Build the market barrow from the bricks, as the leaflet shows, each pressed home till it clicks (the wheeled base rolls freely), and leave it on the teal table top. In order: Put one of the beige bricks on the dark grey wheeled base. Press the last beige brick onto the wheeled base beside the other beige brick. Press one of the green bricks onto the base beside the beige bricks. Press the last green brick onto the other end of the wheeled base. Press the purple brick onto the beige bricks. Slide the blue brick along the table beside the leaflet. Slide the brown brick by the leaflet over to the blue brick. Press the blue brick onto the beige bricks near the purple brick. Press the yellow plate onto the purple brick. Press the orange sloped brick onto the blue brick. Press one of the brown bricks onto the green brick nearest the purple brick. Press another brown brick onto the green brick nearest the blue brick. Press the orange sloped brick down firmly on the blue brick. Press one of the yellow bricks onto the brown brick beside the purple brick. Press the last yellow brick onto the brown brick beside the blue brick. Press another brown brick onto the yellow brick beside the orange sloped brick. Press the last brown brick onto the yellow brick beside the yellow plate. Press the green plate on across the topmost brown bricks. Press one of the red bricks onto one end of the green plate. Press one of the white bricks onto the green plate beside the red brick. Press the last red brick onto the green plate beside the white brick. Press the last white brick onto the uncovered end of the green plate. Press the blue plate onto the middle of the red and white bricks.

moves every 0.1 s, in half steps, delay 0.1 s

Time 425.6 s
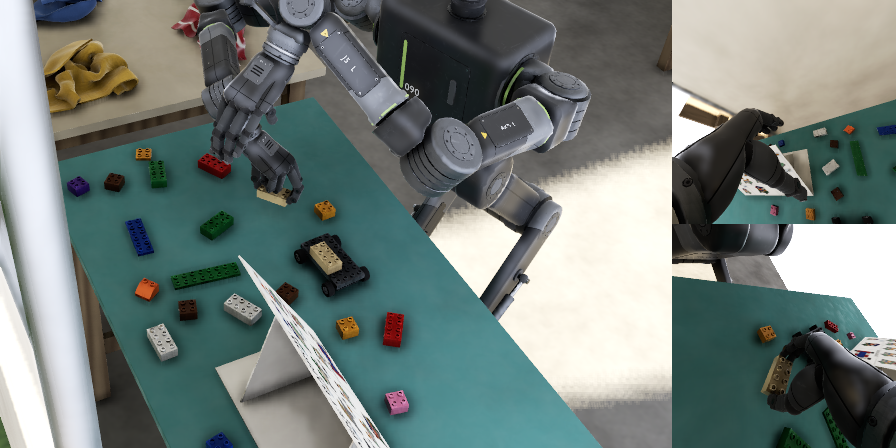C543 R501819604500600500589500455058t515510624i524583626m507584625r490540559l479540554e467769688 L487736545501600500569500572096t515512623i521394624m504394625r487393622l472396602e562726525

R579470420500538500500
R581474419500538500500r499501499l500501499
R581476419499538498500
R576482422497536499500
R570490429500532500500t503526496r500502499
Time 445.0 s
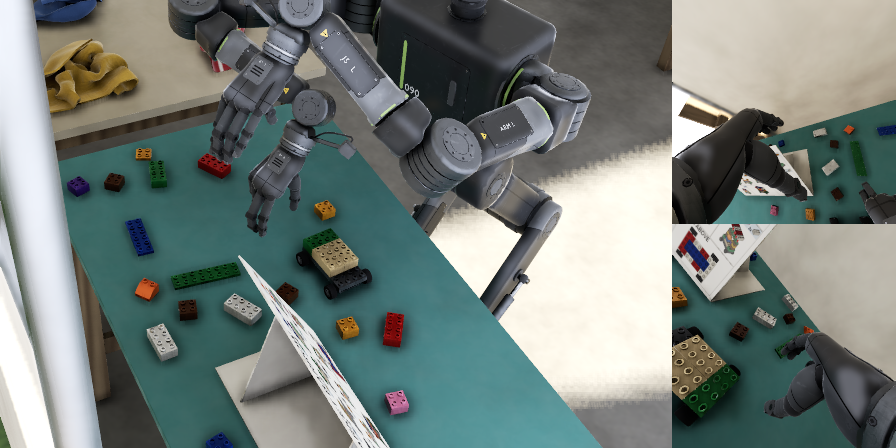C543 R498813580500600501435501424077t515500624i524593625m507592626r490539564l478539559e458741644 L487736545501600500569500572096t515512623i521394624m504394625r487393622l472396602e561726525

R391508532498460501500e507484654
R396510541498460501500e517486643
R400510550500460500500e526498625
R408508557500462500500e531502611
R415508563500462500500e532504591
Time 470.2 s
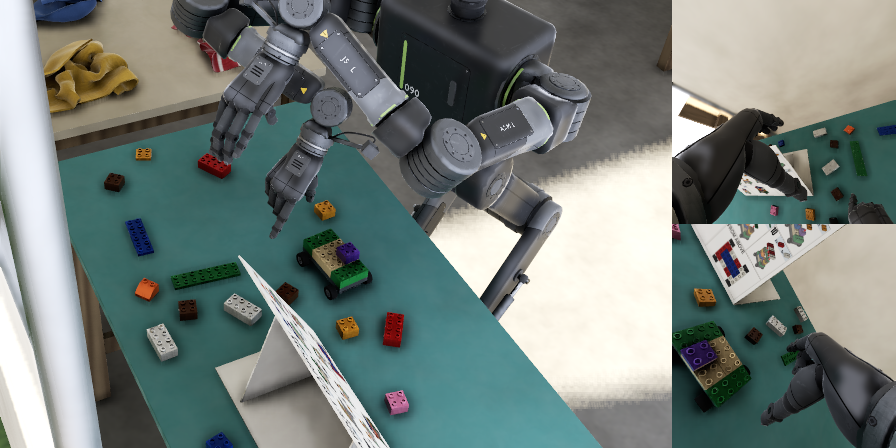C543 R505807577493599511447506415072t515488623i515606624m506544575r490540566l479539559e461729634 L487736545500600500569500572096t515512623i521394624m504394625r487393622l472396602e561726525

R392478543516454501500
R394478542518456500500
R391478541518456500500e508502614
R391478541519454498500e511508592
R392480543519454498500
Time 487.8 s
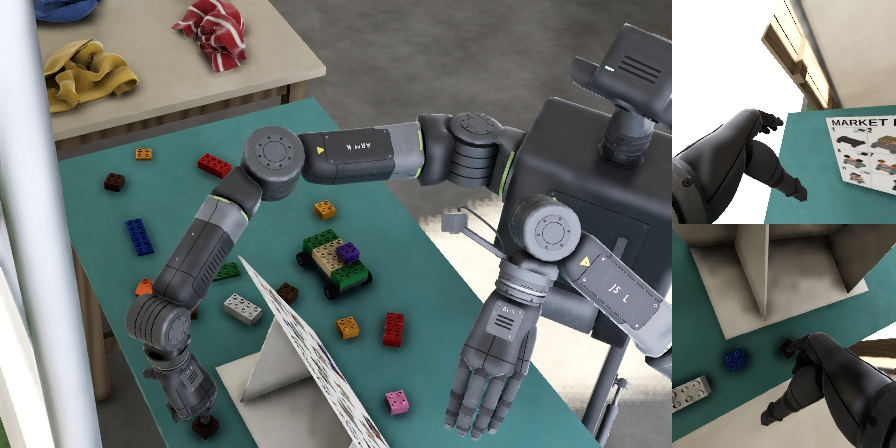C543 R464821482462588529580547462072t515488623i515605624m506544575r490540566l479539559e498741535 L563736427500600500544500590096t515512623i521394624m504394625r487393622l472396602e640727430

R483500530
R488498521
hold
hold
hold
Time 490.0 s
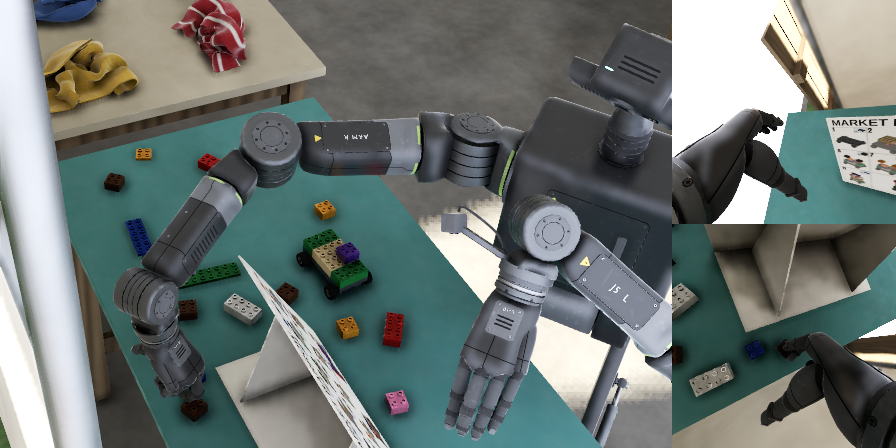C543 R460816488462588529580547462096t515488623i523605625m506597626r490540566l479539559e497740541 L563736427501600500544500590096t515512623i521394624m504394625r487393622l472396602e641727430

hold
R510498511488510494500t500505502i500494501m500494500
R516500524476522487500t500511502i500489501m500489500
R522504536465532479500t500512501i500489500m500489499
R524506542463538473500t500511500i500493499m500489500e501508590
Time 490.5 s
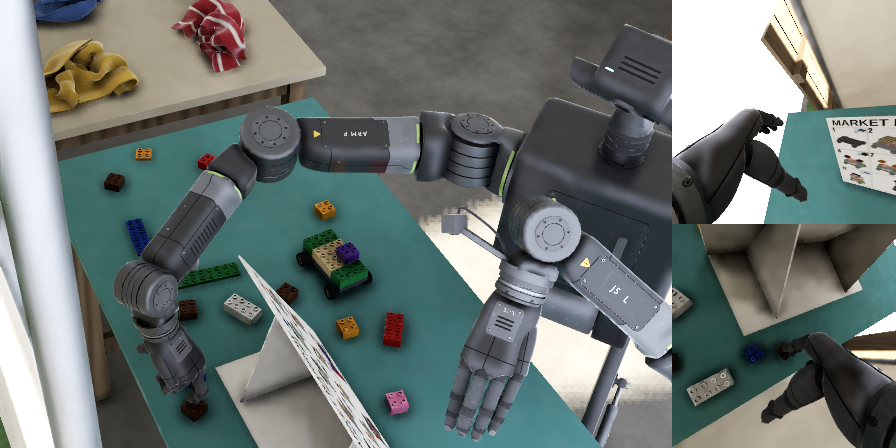C543 R461817489466590527579543457096t515490624i524601626m506602626r490540566l479539559e497740547 L563736427500600500544499590096t515512623i521394624m504394625r487393622l472396602e641727430

R525506539464540471500i500492499m500488500e506512586
R524504535468538471500i500489500m500488500e509514574
R521504530474532475500t500503498i500489500m500488500
R516500524482526480500t500508500i500495500m500495500
R511500515489514487500t500512500i500495500m500496500
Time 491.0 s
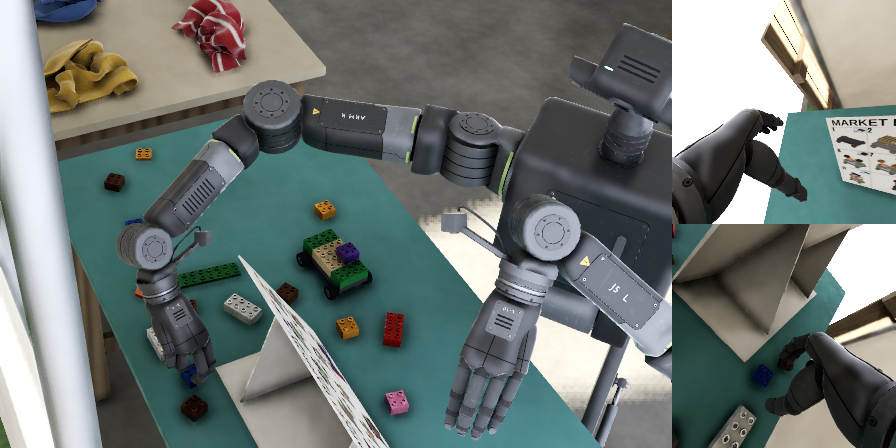C543 R467819498494600504564507424062t515504624i524582625m506581625r490540566l479539559e499743567 L563736427500600500544500590096t515512623i521394624m504394625r487393622l472396602e641727430

Rt500504500i500497500
Rt501511499i500492499m500492498r500500498l500501499
Rt500502500i500499500m500499500r500500501l501500500
Rt500506500i500497500m500498500r499500500
R503506501t499499500i500502500m500504501r500500501l500500501
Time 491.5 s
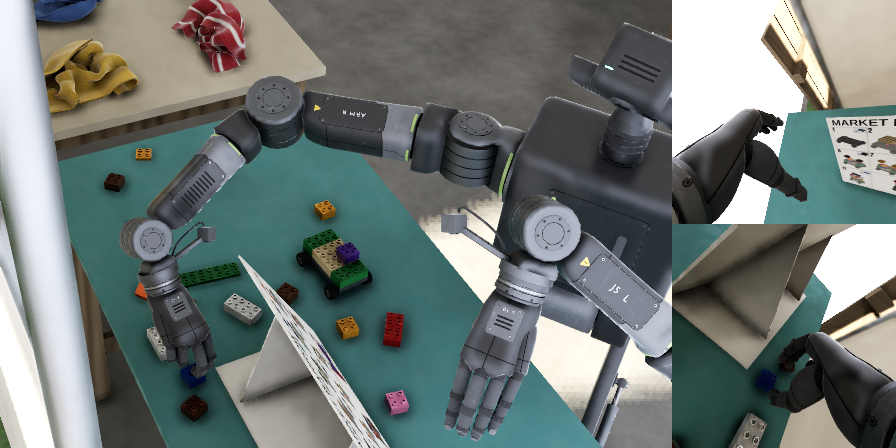C543 R469819500500600500560500420041t516518624i524574625m506573624r490540565l479539559e499744570 L563736427501600500544499590096t515512623i521394624m504394625r487393622l472396602e641727430

R503522501m500502500
R503534501i500502500
R503540501
R503536501
R503528501
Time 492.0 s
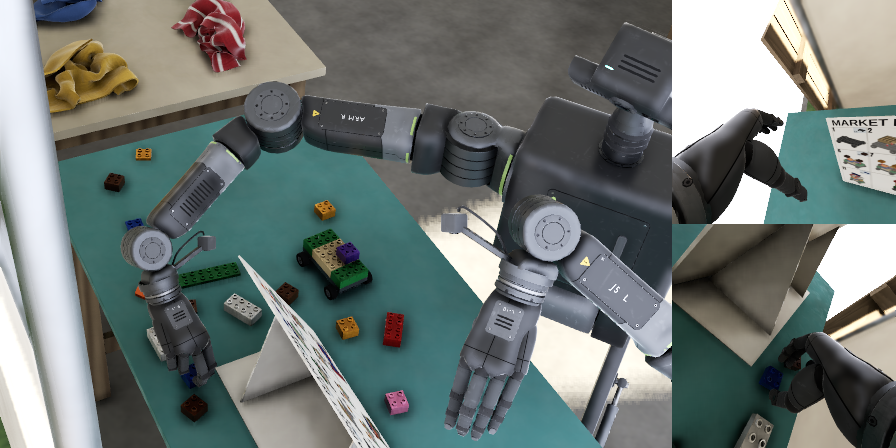C543 R469826500500600500560500420045t515517624i524576625m506577625r490540566l478539560e499745568 L563736427500600500544500590096t515512623i521394624m504394625r487393622l472396602e641727430

R503514501
R503504501
hold
hold
Rt500505500i500495500m500496500
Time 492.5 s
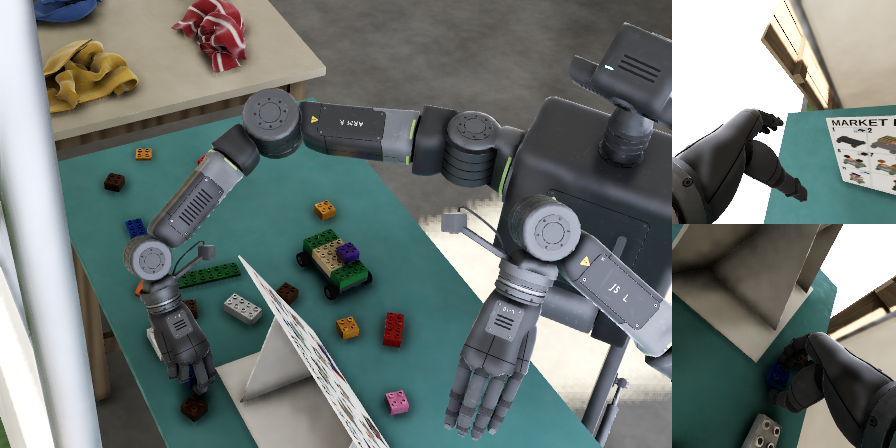C543 R469830500500600500560500420045t515517624i524577625m506577625r490540566l478539560e499747566 L563736427500600500544500590096t515512623i521394624m504394625r487393622l472396602e641727430

hold
Rt500505500i500495500m500496500
Rt500504500i500496500m500496500
Rt500504500i500496500m500496500
Rt500504500i500496500m500496500
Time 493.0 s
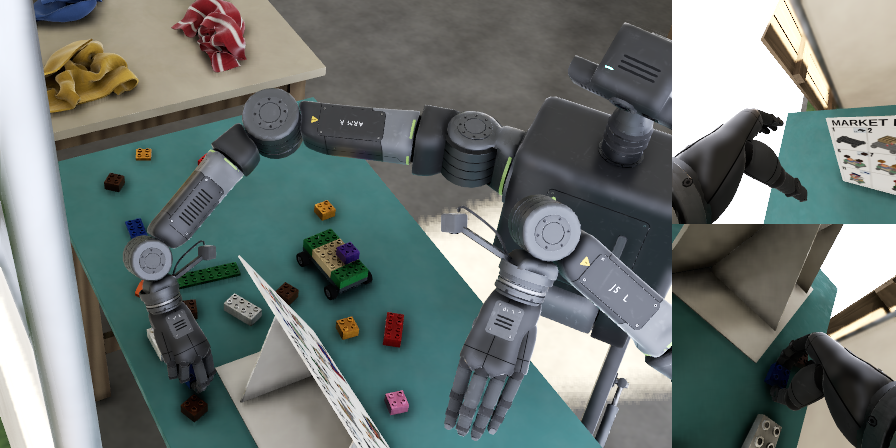C543 R469830500500600500560500420032t515523624i524570625m506571625r490540566l478539560e499747566 L563736427501600500544500590096t515512623i521394624m504394625r487393622l472396602e641727430

Rt500504500i500495500m500496500
Rt500499500i500501500m500495500
Rt501507498i500497499m500498499r500500499l501500499
Rt501515496i499494498m500496498r500500497l501500497
Rt502522494i499491498m500493497
Rt502519495i499491498m500492497r500500497l501500497
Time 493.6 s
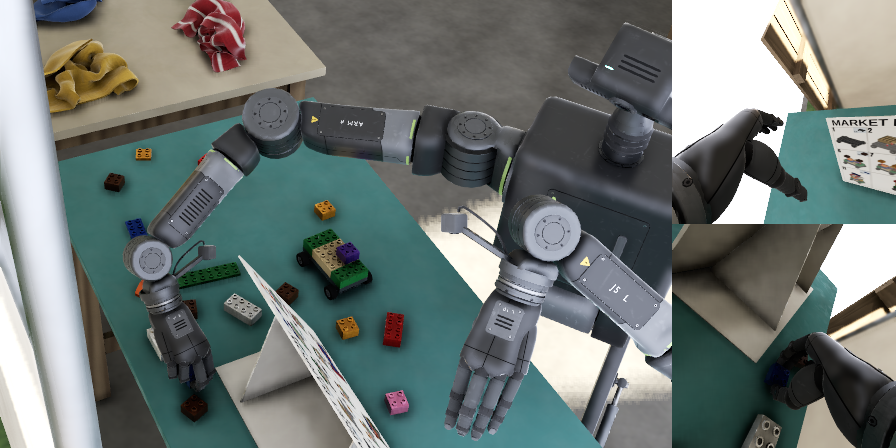C543 R469830500500600500560500420028t515525624i524568625m506568625r490540565l479539558e499747566 L563736427501600500544500590096t515512623i521394624m504394625r487393622l472396602e641727430

R503484501i499490497m500491497r500500497
R503464501r500500497l500500498
R503432501r500500497l500500498
R503402501
R503382501t502519495r500501497l500501498
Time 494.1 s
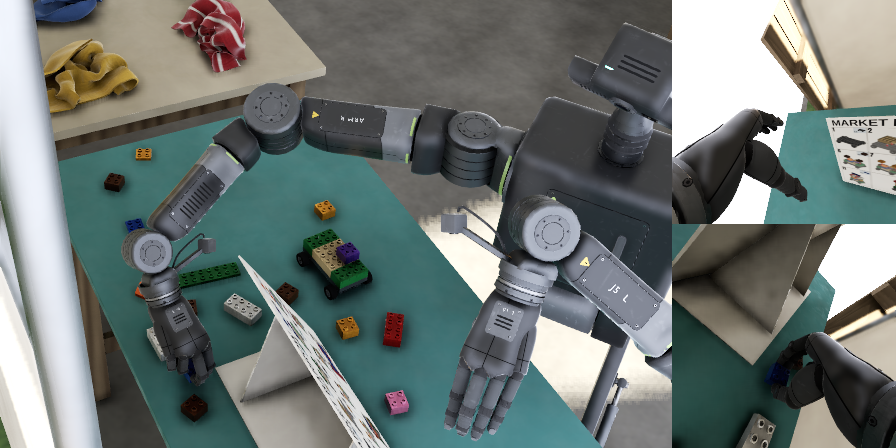C543 R469824500500600500560500420026t515526624i524567625m507568625r490540560l479539555e499745569 L563736427501600500544499590096t515512623i521394624m504394625r487393622l472396602e641727430

R503378501
R503378501
R502378499r499501498l500501498
R502376499
R503378501e498480496
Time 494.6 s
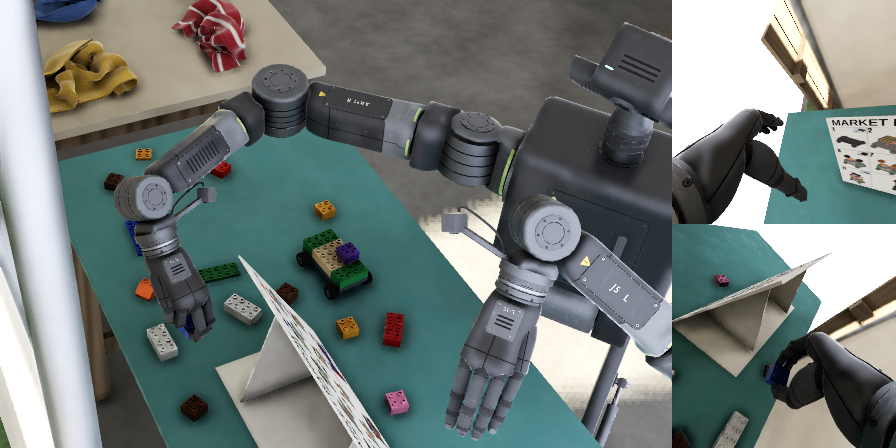C543 R469795500500600499560500420026t515526624i524567625m507568625r490541557l479541552e501741575 L563736427501600500544500590096t515512623i521394624m504394625r487393622l472396602e641727430

R503378501r500502499l500501500e496478491
R503376501e496474482
R504380500e495474476 Le496500500
R508378498e494470469
R522386496e496470473
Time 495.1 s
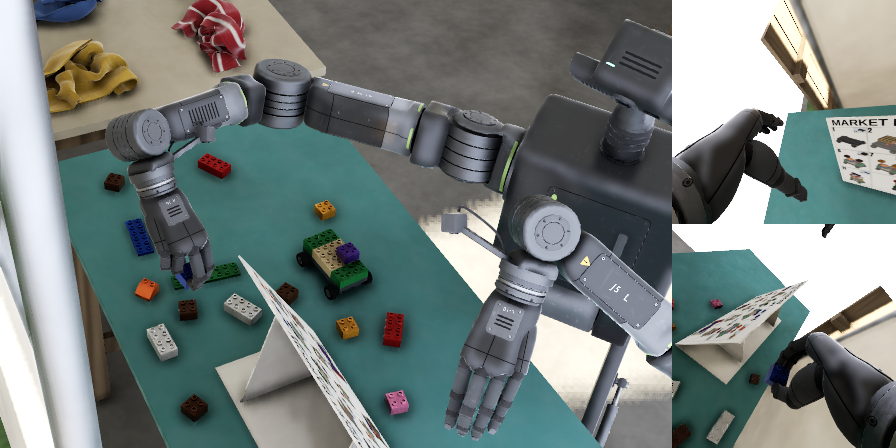C543 R469764500500600499560499420026t515526624i524567625m507568625r490543556l478542551e500735573 L563736427500600500544500590096t515512623i521394624m504394625r487393622l472396602e641726430

R542394491501498502500e497470479
R570428484501496502500e501484497
R594474479500494500500
R604520477501494497500
R604546477499492498500
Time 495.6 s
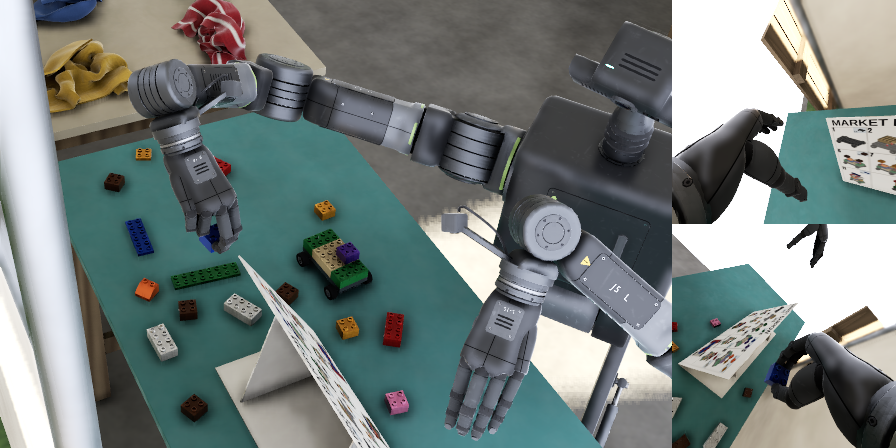C543 R481744497499600500561500421026t515526624i524567625m507568625r490543556l478542551e500731570 L563736427500600500544500590096t515512623i521394624m504394625r487393622l472396602e641726430

R601560476500492500500
R601566476500494500500
R600566477499494498500
R601568478499494498500
R600566477499494498500
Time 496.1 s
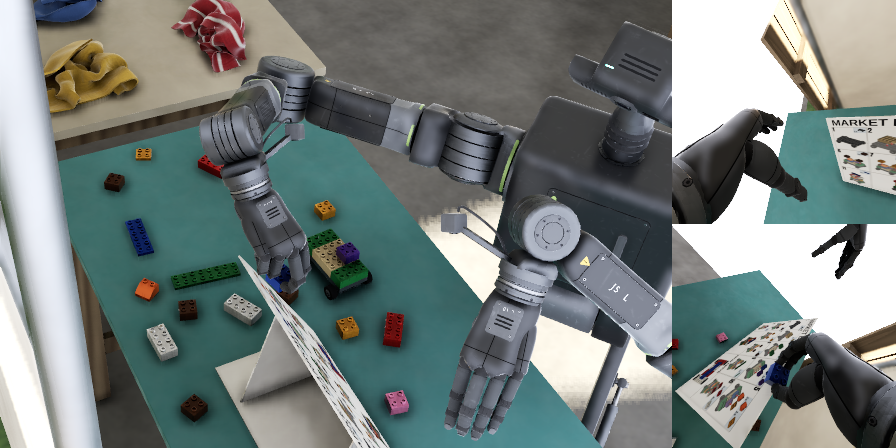C543 R503757491499600501566501424026t515526624i524567625m507568625r490543556l478542551e501736576 L563736427501600500544499590096t515512623i521394624m504394625r487393622l472396602e641726430

R600566477499494498500
R600566477499494498500
R600568477497494499500
R600566477497492499500e493494472 Le497500499
R600566477499492498500
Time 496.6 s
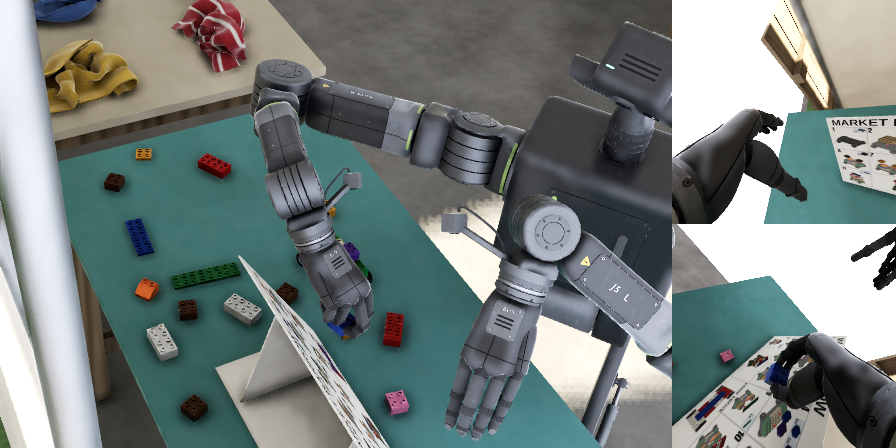C543 R530775484499600500570501428026t515526624i524567625m507568625r490543556l478542551e501738574 L563736427501600500544500590096t515512623i521394624m504394625r487393622l472396602e641726430

R598564478500494500500
R600566477500494500500
R600566477497494499500
R601566476497494499500
R598564478497494499500
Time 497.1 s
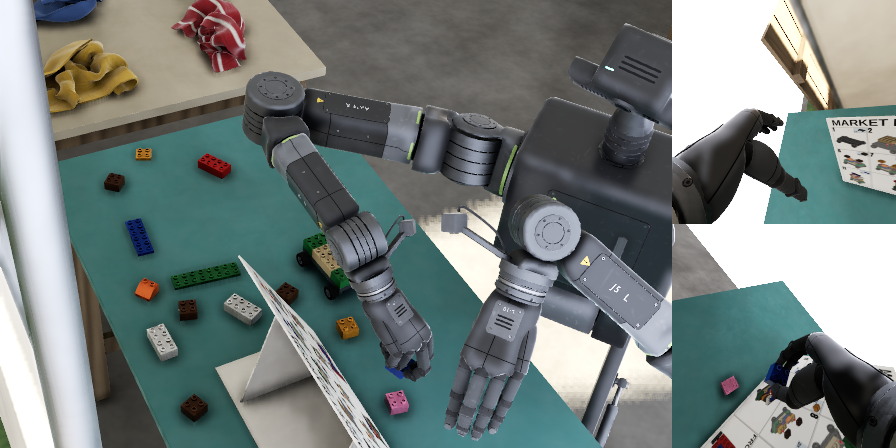C543 R554792478499600501574501433026t515526624i524567625m507568625r490543556l478542551e498736560 L563736427501600500544500590096t515512623i521394624m504394625r487393622l472396602e641726430

R592560478499494498500e503504399
R581552483499494498500
R566542486498496501500
R547530491498498501500
hold
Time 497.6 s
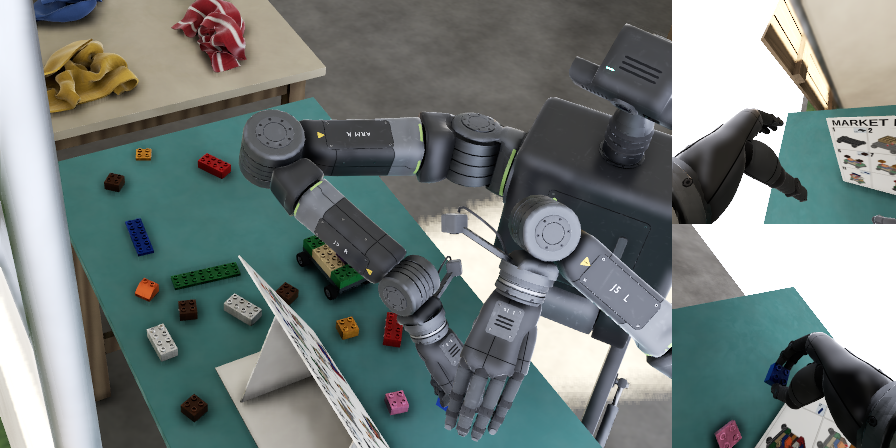C543 R573805474500600501577500436026t515526624i524567625m507568625r490543556l478542551e498737536 L563736427501600500544500590096t515512623i521394624m504394625r487393622l472396602e641726430

R506502499
hold
hold
hold
hold
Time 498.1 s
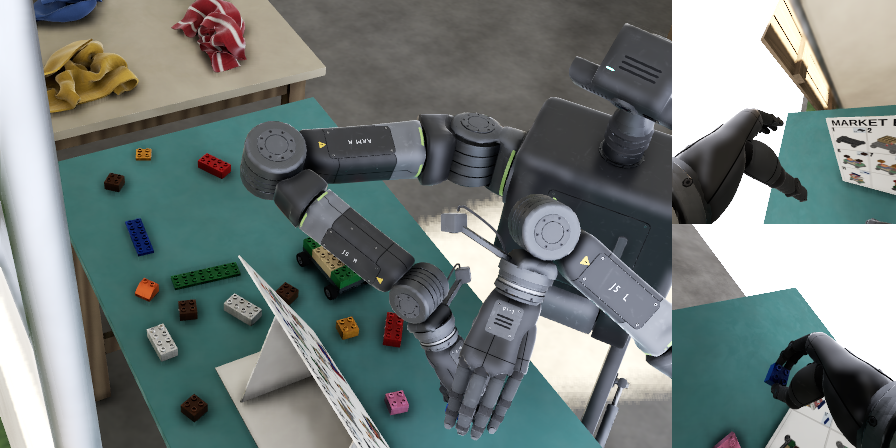C543 R577808473500600500577500437026t515526624i524567625m507568625r490543556l478542551e499739533 L563736427501600500544500590096t515512623i521394624m504394625r487393622l472396602e640726430

hold
R502500499
hold
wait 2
B499498499
B495491495
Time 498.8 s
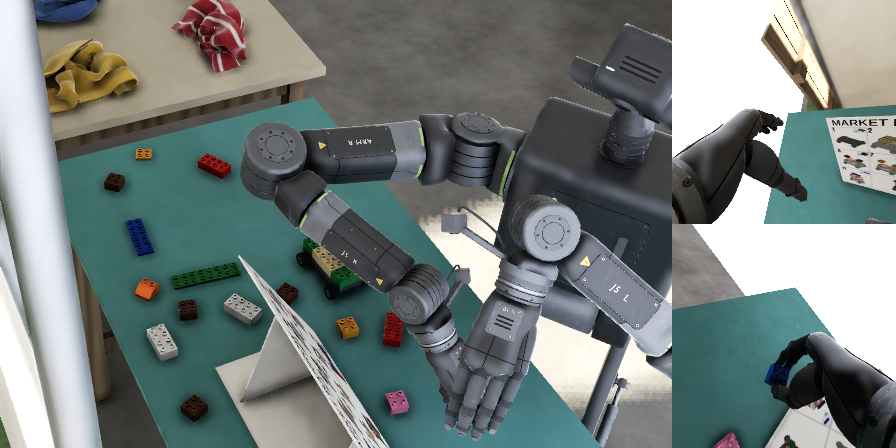C543 R577808472500600500577500437026t515526624i524567625m507568625r490543556l478542551e499739533 L563736427501600500544500590096t515512623i521394624m504394625r487393622l472396602e641726430

B490482489
B485472484
R495496509 B480463479
B476456474
Rt503519495i499491498m499490496 B473450470
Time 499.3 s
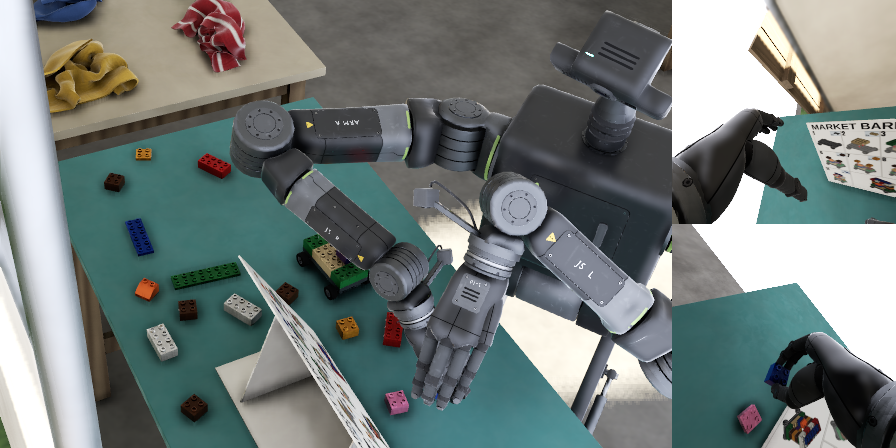C543 R567808485500600500574500433026t515526624i524567625m507568625r490543556l478542551e492739550 L552736440500600501548499588096t515512623i521394624m504394625r487393622l472396602e628726440

B470446468
B467442466
B467441466
B467441466
B468444467
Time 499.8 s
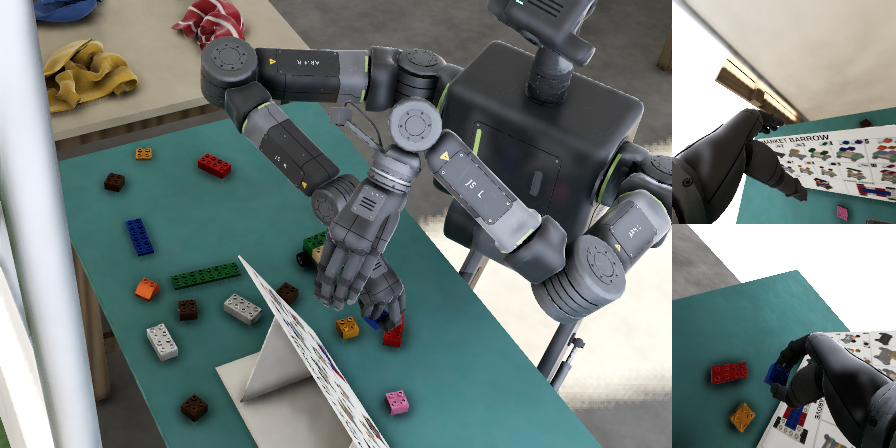C543 R544808522500600500566500425026t516526624i524567625m506567625r490543556l478542551e477739595 L523736479501600500559500581096t515512623i521394624m504394625r487393622l472396602e599726469

B471448469
B474452472
B477459476
B481466480
B487475485
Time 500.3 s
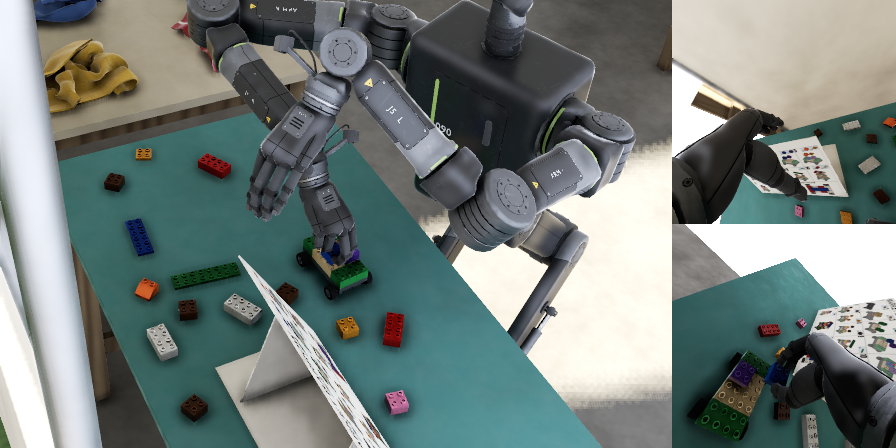C543 R526808558500600500557500418026t516526624i524567625m506567625r490543556l478542551e468739637 L501736518501600500567500574096t515512623i521394624m504394625r487393622l472396602e576727499

B492485491
hold
hold
Rt501519495m500491497
hold
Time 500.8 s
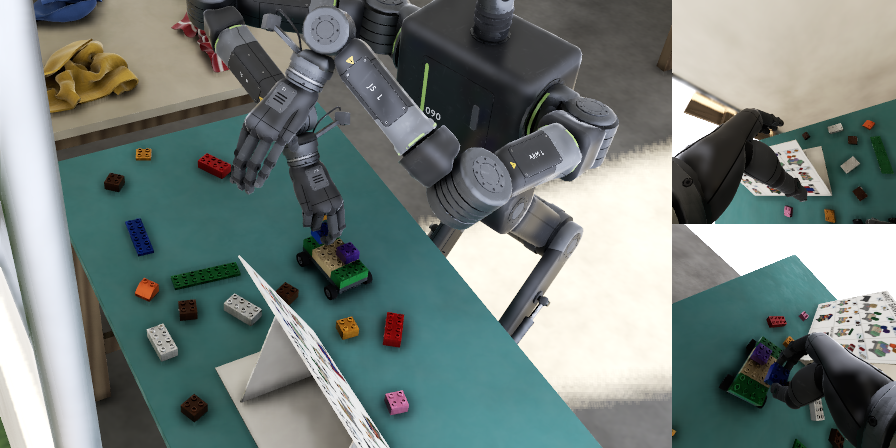C543 R523808568500600500555500416026t516526624i524567625m506567625r490543556l478542551e466739648 L496736528500600500569500572096t515512623i521394624m504394625r487393622l472396602e571727507

hold
hold
hold
hold
hold
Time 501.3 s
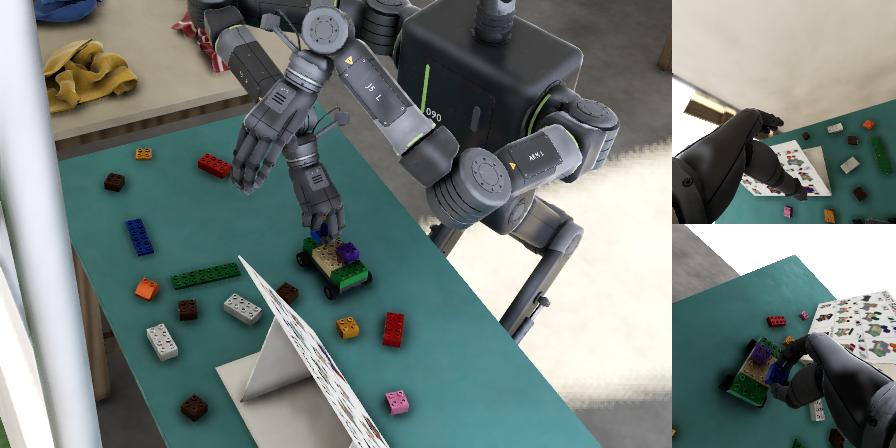C543 R522808568500600500555500416026t516526624i524567625m507567625r490543556l478542551e466739649 L496736529501600500569500572096t515512623i521394624m504394625r487393622l472396602e570726508

hold
hold
R506510499
R509524496
R509530496
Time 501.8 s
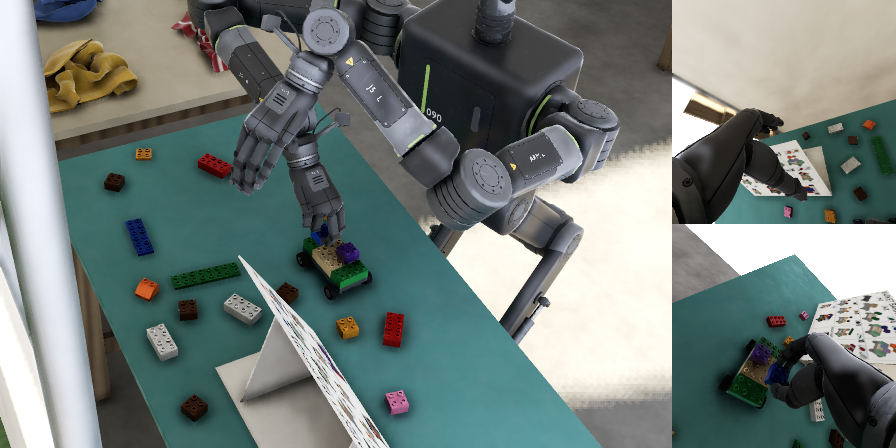C543 R523809567500600500555500416026t516526624i524567625m507567625r490543556l478542551e466739648 L496736528501600500569500572096t515512623i521394624m504394625r487393622l472396602e570726508

R505526497
R504520500
R504512500
R504508500
R504508500
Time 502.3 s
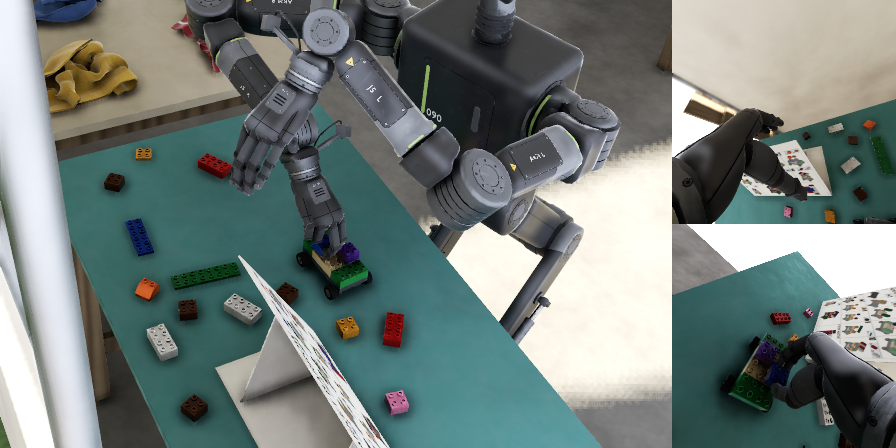C543 R524815567500600500555500416026t516526624i524567625m507567625r490543556l478542551e466743646 L496736528501600500569500572096t515512623i521394624m504394625r487393622l472396602e570726508

R503510501
R503510501
R501514502
R502516504
R500516504
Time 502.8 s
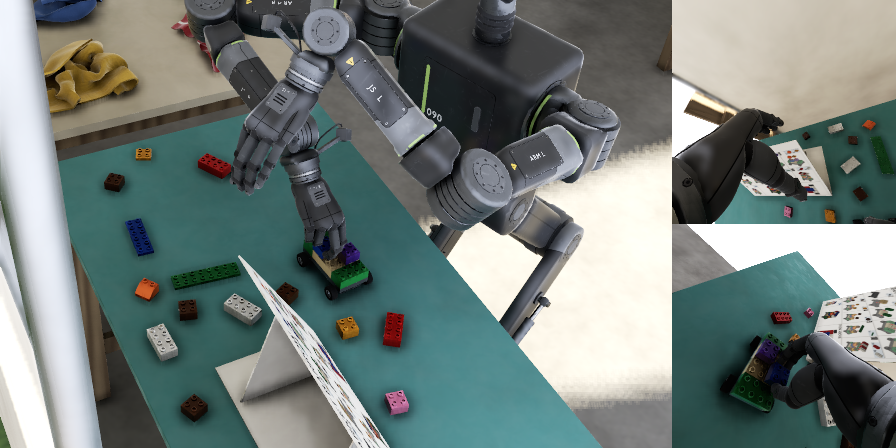C543 R524816567500600499555499416026t515526624i524567625m507567625r490543556l478542551e466744646 L496736528500600500569500572096t515512623i521394624m504394625r487393622l472396602e570726508

hold
hold
hold
hold
hold
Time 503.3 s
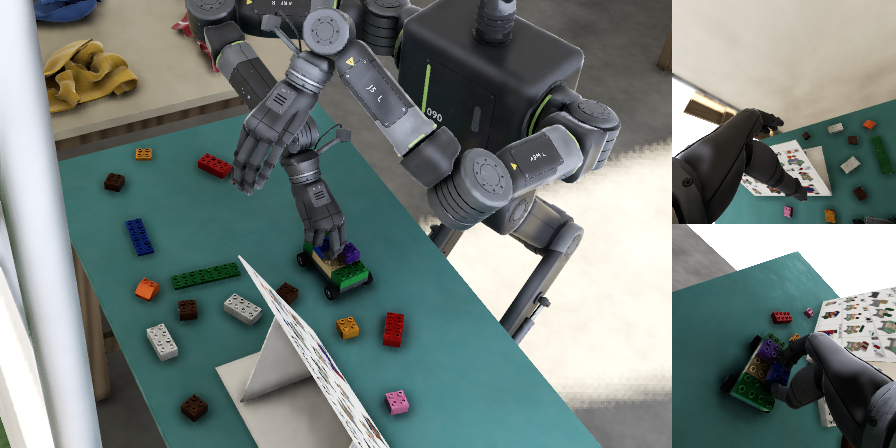C543 R524817567500600499555499416026t515526624i524567625m506567624r490543556l478542551e466744646 L496736528501600500569500572096t515512623i521394624m504394625r487393622l472396602e570726508

R501506502
R502500499
R504494498
R504490498
R503490501
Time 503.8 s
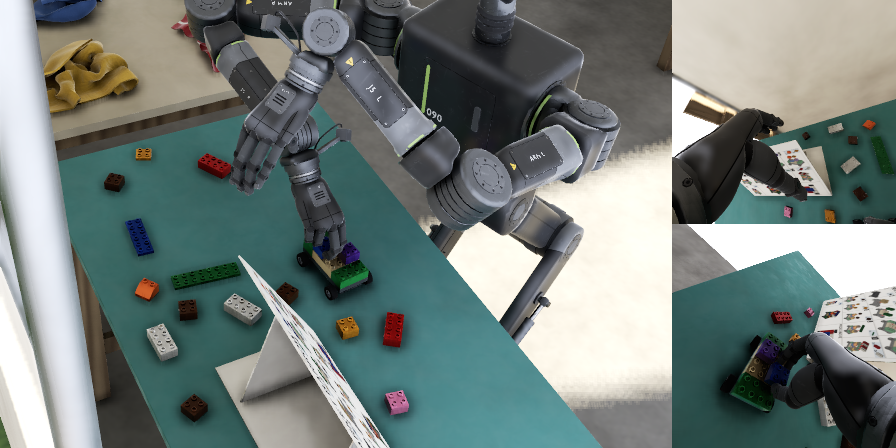C543 R524816567500600500555500416026t516526624i524567625m507567625r490543556l478542551e466744646 L496736528501600500569500572096t515512623i521394624m504394625r487393622l472396602e570726508

R503492501
R503496501
hold
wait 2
R503498501500498500500
hold
